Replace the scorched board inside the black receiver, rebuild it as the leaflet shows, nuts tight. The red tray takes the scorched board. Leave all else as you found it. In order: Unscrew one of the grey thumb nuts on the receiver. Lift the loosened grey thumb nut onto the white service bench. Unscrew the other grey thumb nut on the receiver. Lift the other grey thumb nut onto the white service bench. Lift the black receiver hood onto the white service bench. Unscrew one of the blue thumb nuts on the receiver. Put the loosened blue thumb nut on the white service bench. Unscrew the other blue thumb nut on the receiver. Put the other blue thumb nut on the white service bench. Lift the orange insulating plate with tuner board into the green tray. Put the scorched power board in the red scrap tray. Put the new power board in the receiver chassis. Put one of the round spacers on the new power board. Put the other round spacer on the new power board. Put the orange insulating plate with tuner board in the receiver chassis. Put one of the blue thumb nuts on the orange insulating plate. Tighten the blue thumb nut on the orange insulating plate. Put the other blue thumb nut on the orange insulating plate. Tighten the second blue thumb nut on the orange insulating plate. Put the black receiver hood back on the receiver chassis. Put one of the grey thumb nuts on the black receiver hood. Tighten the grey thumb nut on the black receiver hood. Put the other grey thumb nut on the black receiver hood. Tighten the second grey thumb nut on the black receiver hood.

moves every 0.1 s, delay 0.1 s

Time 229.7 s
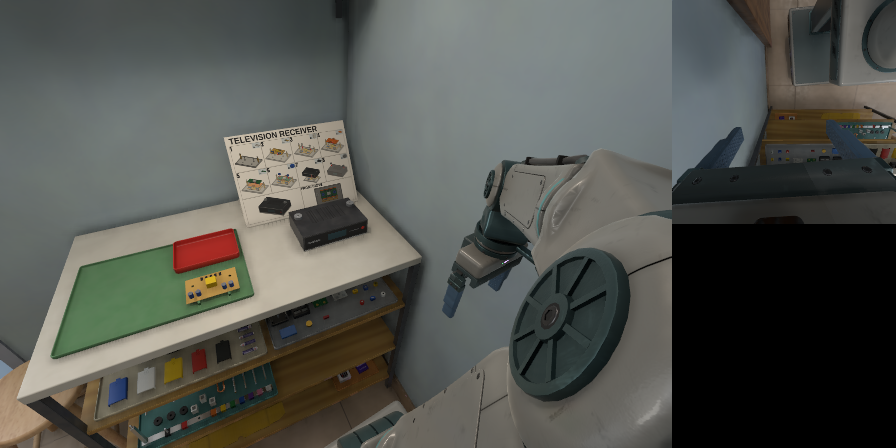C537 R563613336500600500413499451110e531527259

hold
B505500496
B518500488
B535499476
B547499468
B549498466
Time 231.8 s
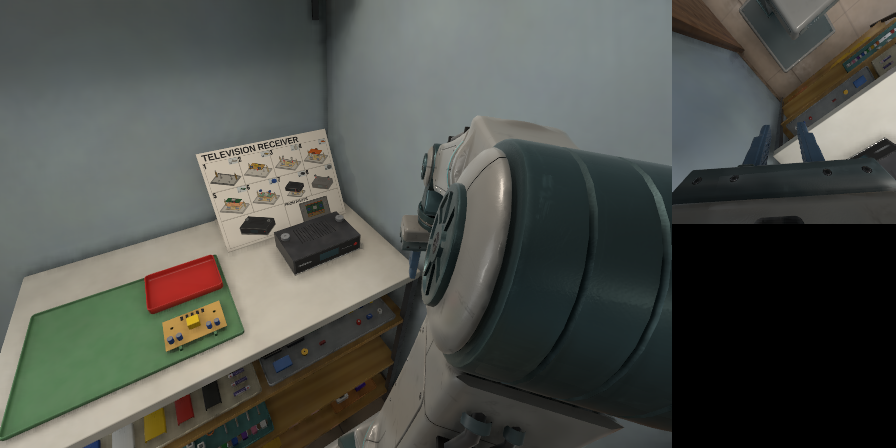C537 R542613352500600500401500515034e524525270

R453500537501543501500
R452500537500542500500
R453500537500542501500
R453500537501543501500
R454500537501543501500
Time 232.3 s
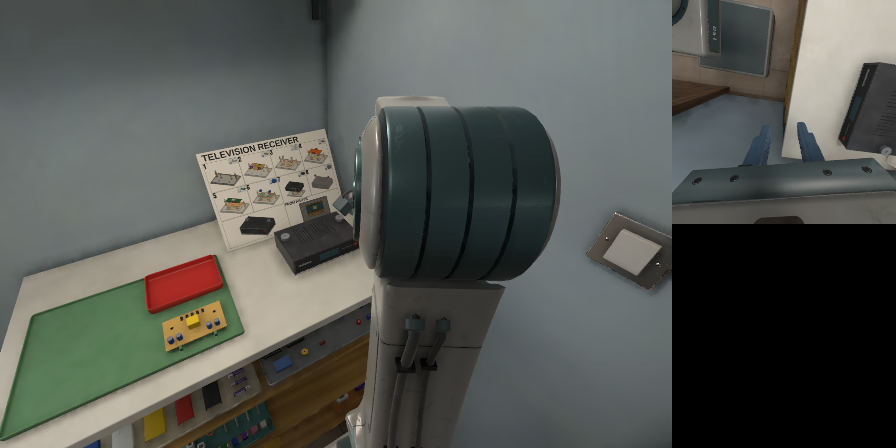C537 R519613371500600500436500577034e516525286

R453500536501543500500
R454500536500543500500
R453500536500543501500
R453500537501542501500
R453500537501542500500
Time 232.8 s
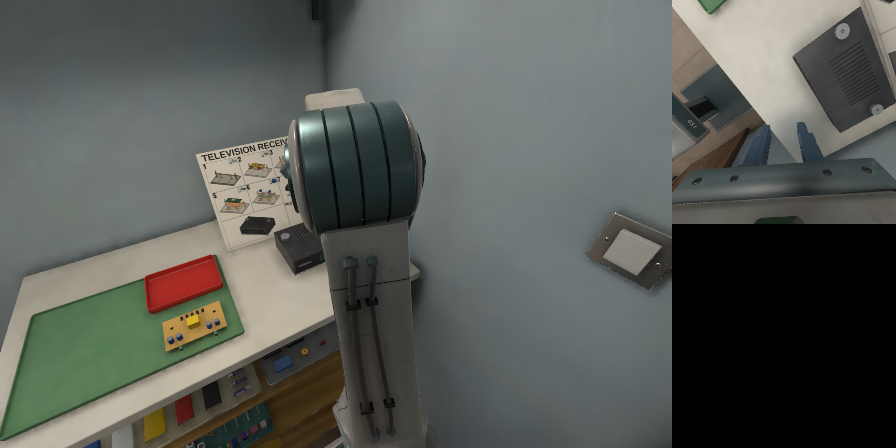C537 R496613389500600499505501600034e504529303

R453500536501543500500e463522532
R454501536500543501500
R454502536500542501500
R459505533500538500500
R465508528501532500500
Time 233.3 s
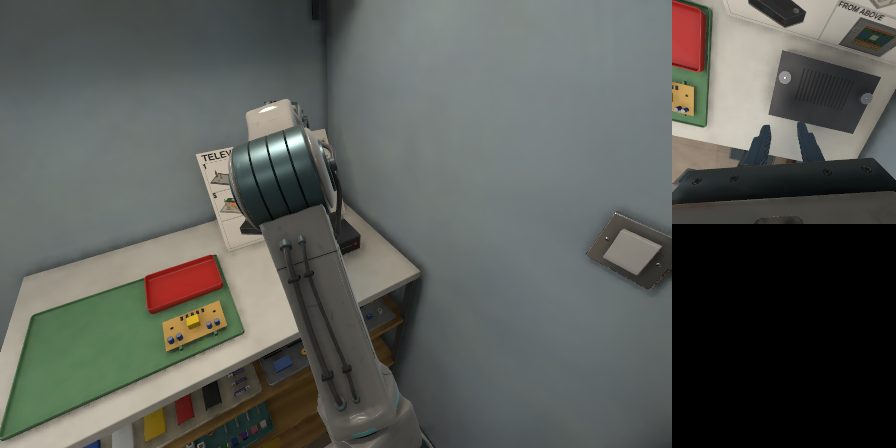C537 R473613407500600499570501571034e487541319

R479507517501520500500
R492503506
hold
hold
R500500500
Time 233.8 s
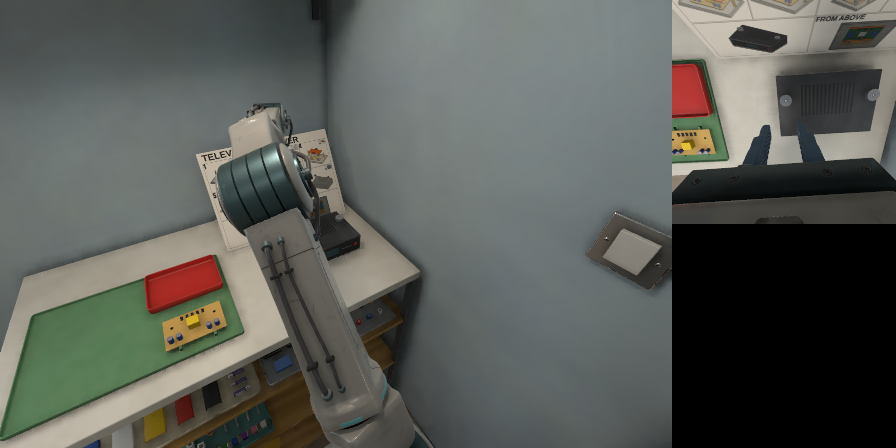C537 R466615413500600500585500552034e480549327

R500509502500496500500
R500525505500489500500
R499540508500483500500
R499544509500480500500
R499535506500484500500
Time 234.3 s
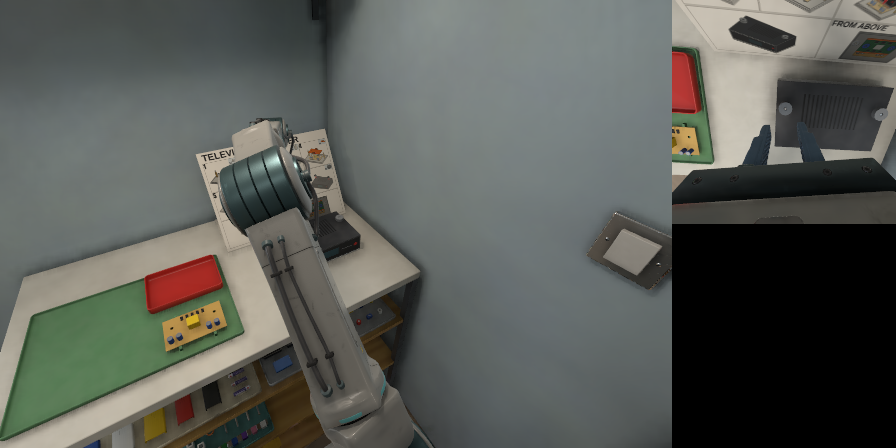C537 R465626415500600500575500566034e479551329

R500518503500491500500
hold
hold
hold
R500513501500506501500
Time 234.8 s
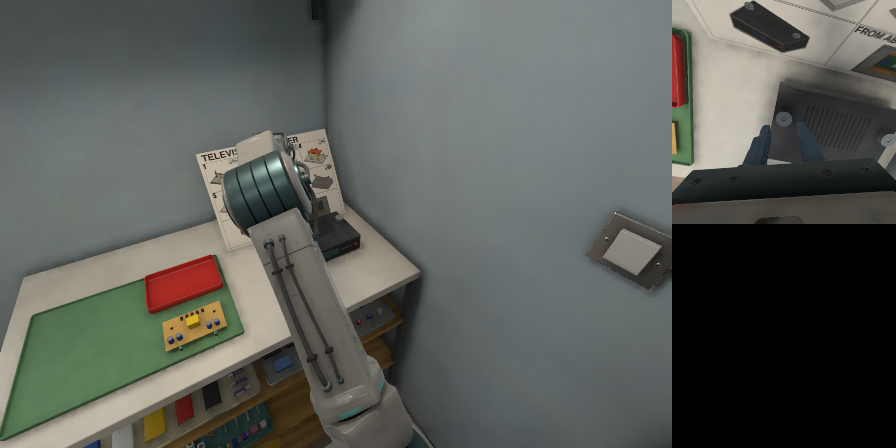C537 R465633416500600500567500574034e479554332

R500526501500510501500
R500530501500508500500
R500522500
R500511500
hold
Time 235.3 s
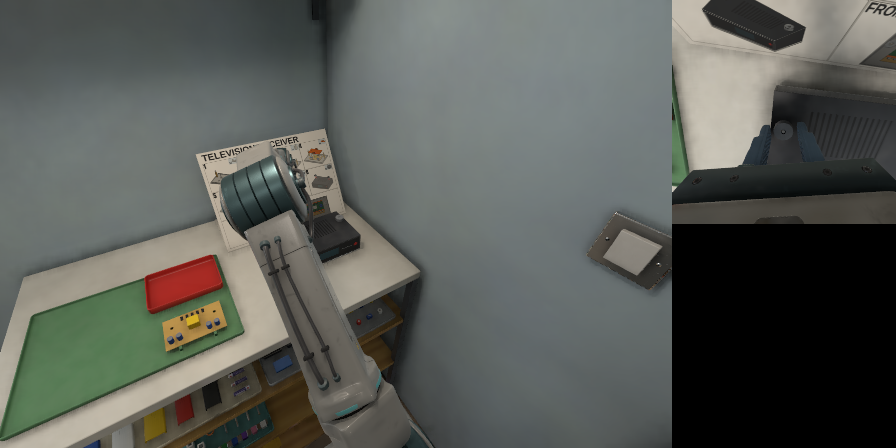C537 R465643417500600500574500567034e477557334

R500500500
R500499499500500500485
hold
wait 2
R500500500500501500493
hold
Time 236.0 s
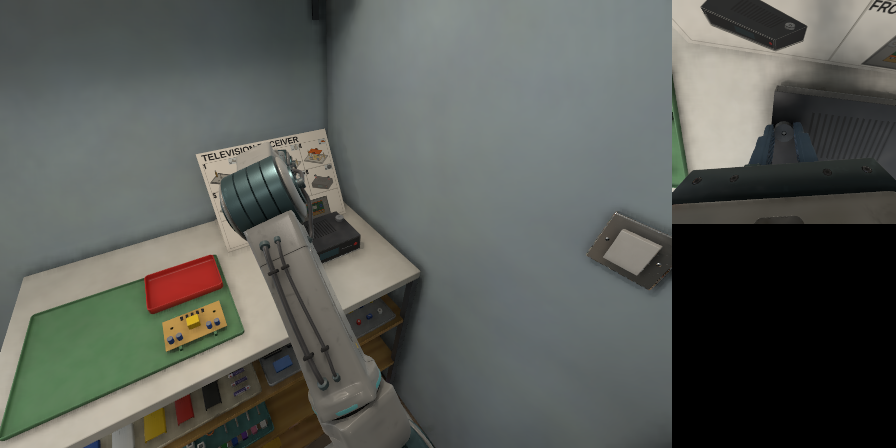C537 R465643417500600500574500567024e477557334

R500500500500500500504
hold
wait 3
R500500500500476500500
R500500500500452500500
R500500500500439500500
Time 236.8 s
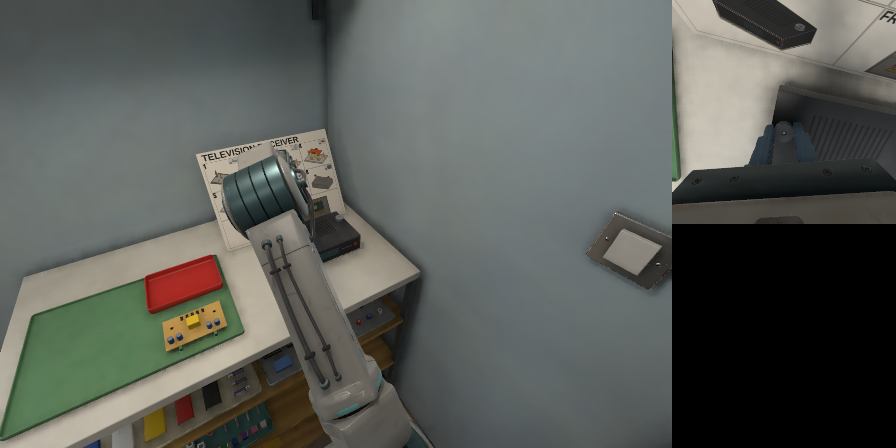C537 R465643417500600500560500580024e477557334

R500500500500438500500
R501500500500438500504
R501499501500437500500
R501499501500438500500
R500499501500438500500
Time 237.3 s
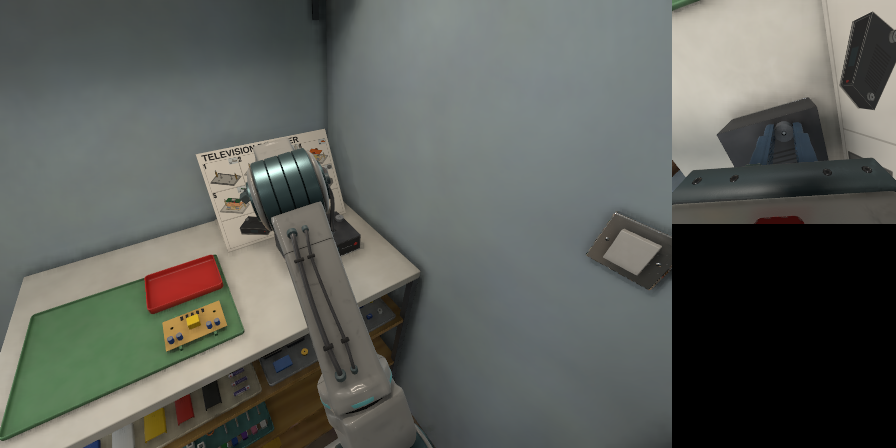C537 R465643417500600500458500591023e485555336

R500499501500438500500
R500499501500437500500
R500499501500437500500
R500499501500438500500
R500499501500438500500
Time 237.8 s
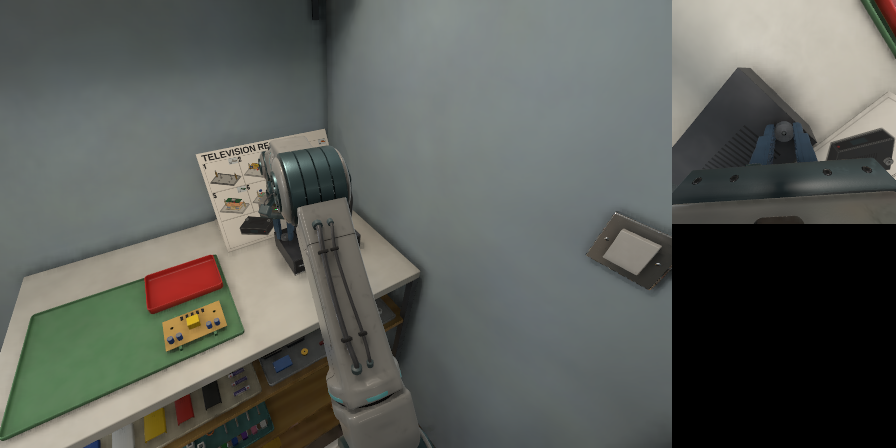C537 R465643417500600500400500506023e492554339

R500499501500438500500
R500499501500438500500
R500499501501438500500
R500499501501437500500
R500499501500437500500
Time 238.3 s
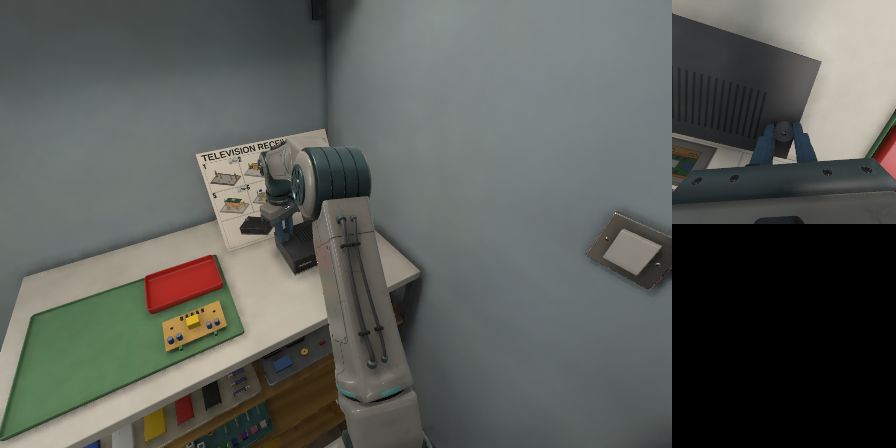C537 R465643417500600500447500416023e499554341

R500499501500438500500
R500499501501438500500
R500499501501438500500e518505507
R500499501500438500500
R500499501500438500500
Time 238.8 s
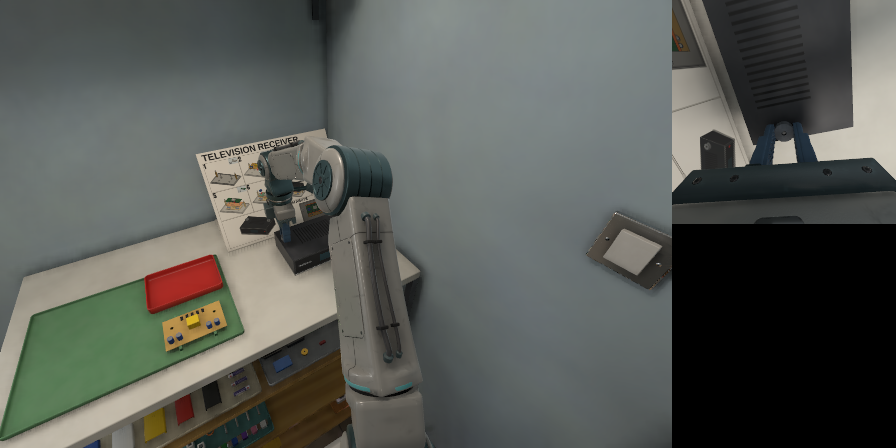C537 R465643417500600500549500413023e506556345

R500499501500437500500
R500499501501437500500
R500499501501442500500
R500499501500462500500
R500499501500484500500
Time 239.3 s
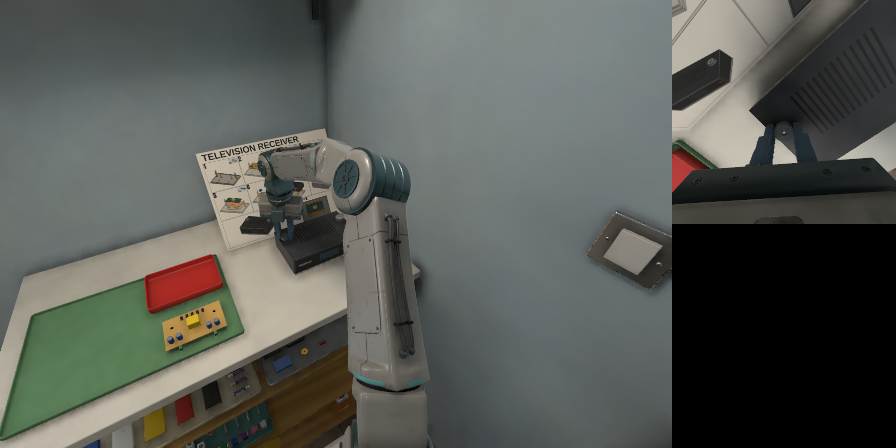C537 R465643417500600500600500497023e514559348

hold
hold
R500499500501524500511
R500499500501548500500
R500500499500562500500
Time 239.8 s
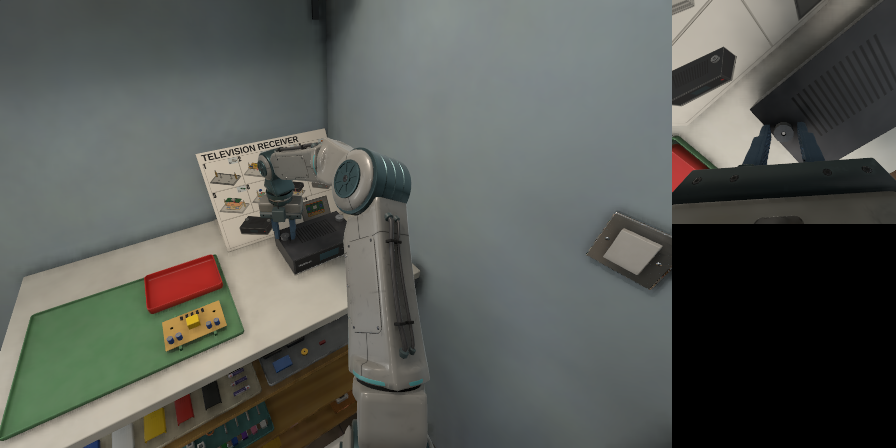C537 R465643417500600500600500495034e514559348

R500501500500563501500
R500500500500562501500
R500499499500562500500
R500500500500562500500
R500500500500563500500
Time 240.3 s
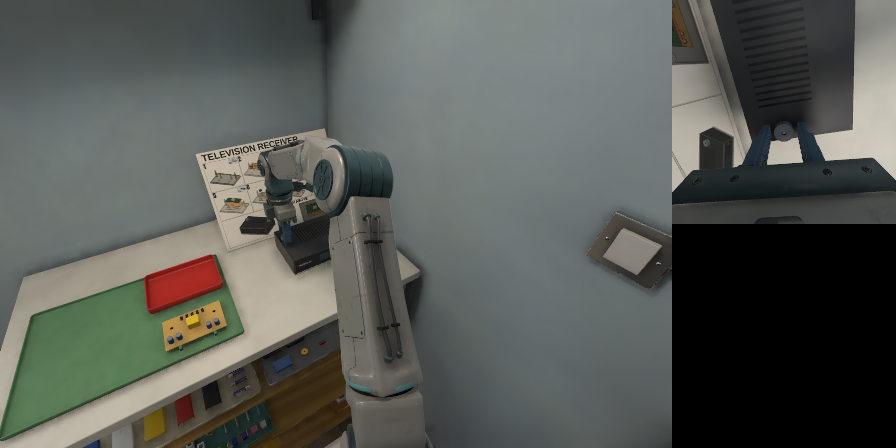C537 R465643417500600500543500410034e507556345

R500500500500563500500
R499500499500562500500
R500500500500562501500
R500500500500562501500
R500500500500562500500
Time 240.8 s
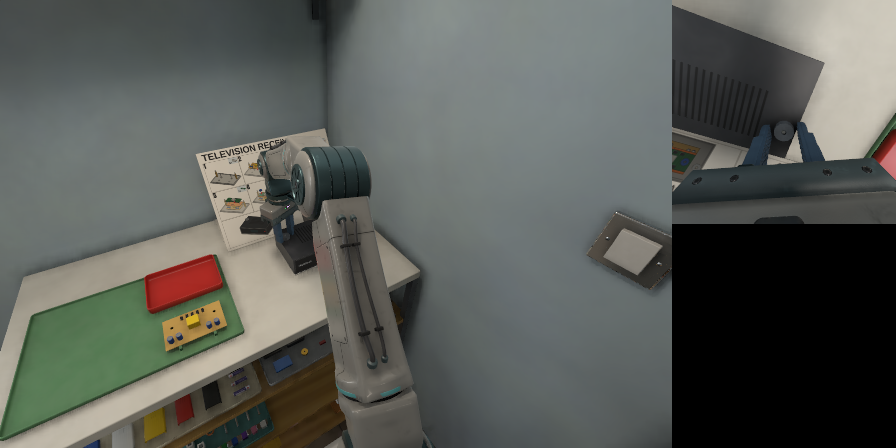C537 R465643417501600500441500419034e499554341

R499500500500562500500e488499496
R500500500500562500500
R501499500500562501500
R500500500500562501500
R500500500500563500500
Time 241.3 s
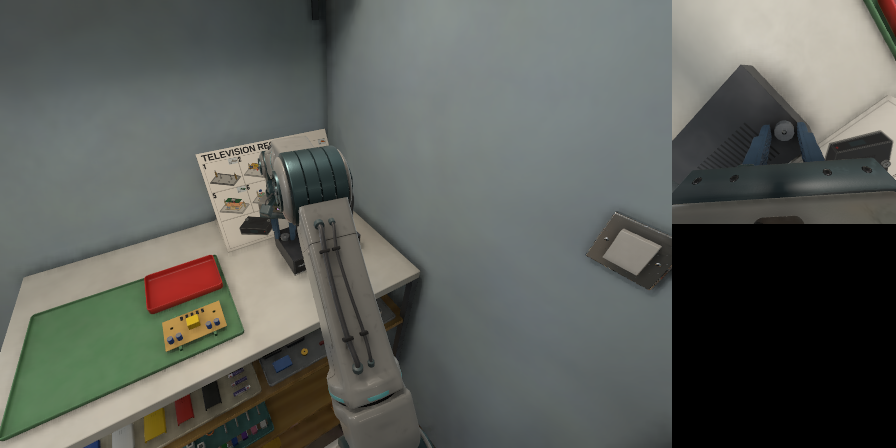C537 R465643417500600500403500523034e492554339

R500500500500563500500
R500500500500562500500
R500500499500562500500
R501500500500562500500
R500500500500562500500
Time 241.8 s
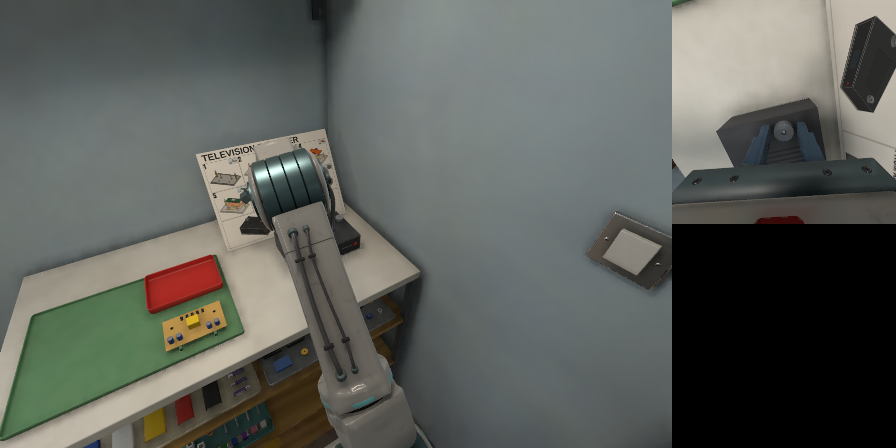C537 R465643417500600500475500597034e485555336

R500500500500562500500
R500500499500562500500
R500500500501559500500
R500500500501539500500
R500500500500512500487
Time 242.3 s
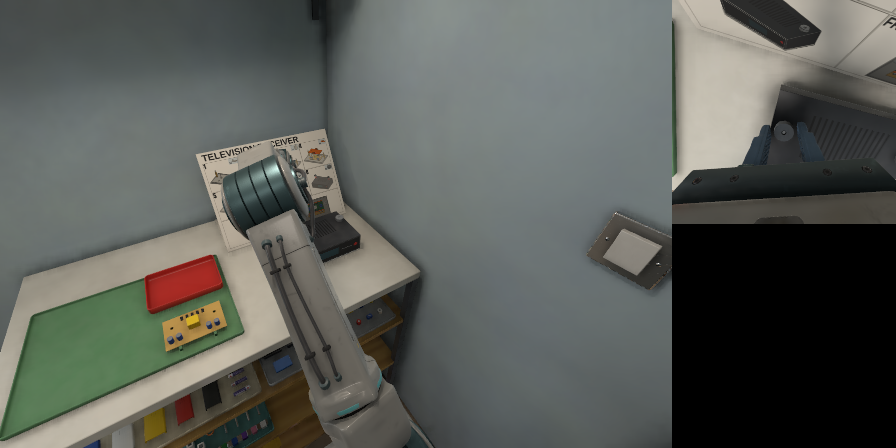C537 R465643417500600500570500571034e477556334

R500500500500479500500
R500500500500454500500
R500500500500440500496
R500500500500437500500
R500500500500437500500
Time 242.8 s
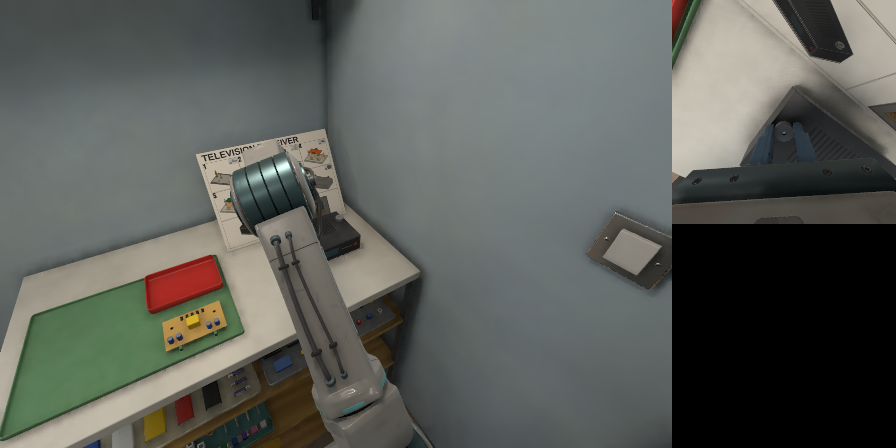C537 R465643417500600500521500598024e480555335

R500500500500438500500
R500500500500438500500
R500500500500438500500
R500500500500438499500
R500500500500438499500
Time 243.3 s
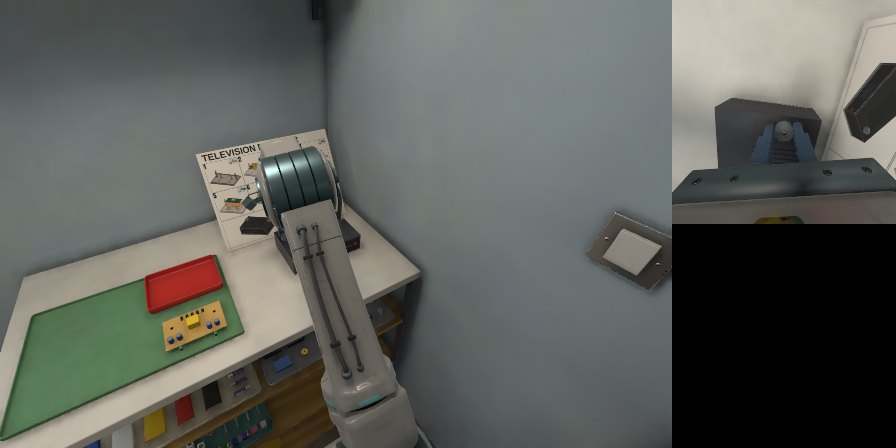C537 R465643417500600500424500565023e487554337

R500500500500437500500
R500500500499437500500
R500500500500438500500
R500500500500438500500
R500500500500438499500
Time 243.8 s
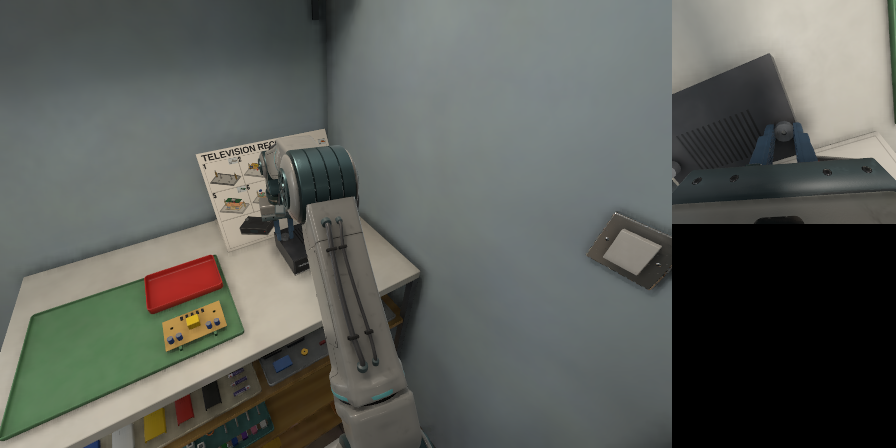C537 R465643417500600500403500475023e494554340

R500500500500437499500e517503508
R500500500500438499500
R500500500500438500500
R500500500500438500500
R500500500500437500500
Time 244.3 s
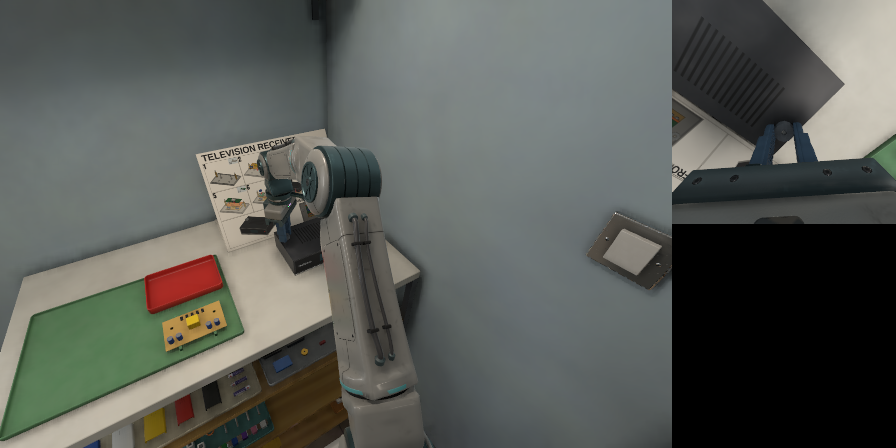C537 R465643417501600500486500401023e502555343

R500500500500437500500
R500500500500438500500
R500500500500438500500
R500500500500438500500
R500500500500438500500
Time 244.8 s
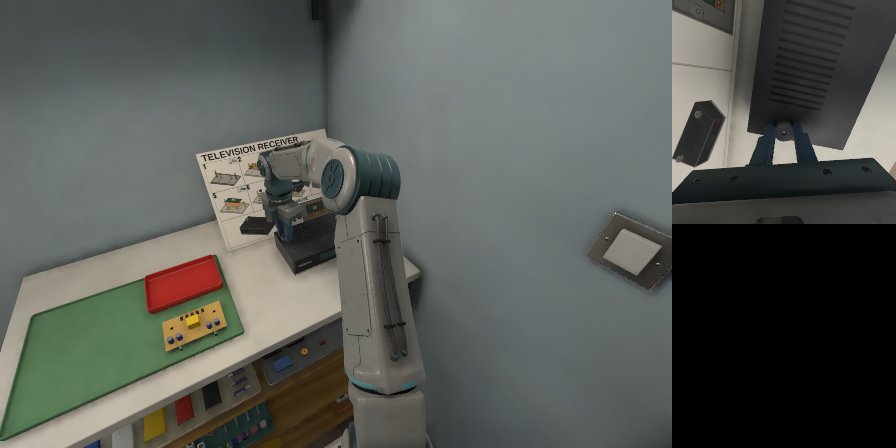C537 R465643417500600500574500433023e509557346

R500500500500442500500
R500500500500461500500
hold
R500500500500497500500
hold
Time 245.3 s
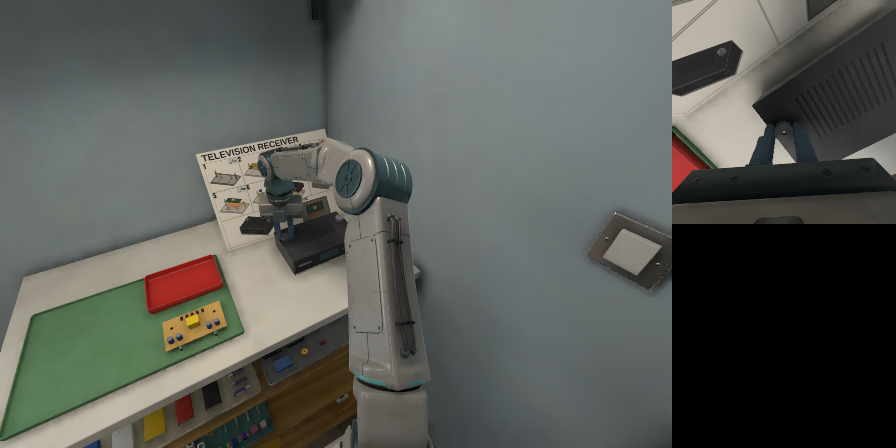C537 R465643417500600500600500504023e514559348

hold
R500500500500524500510
R500500500500548500500
R500500500500562500500
R500500500500562500500
R500500500500562500500
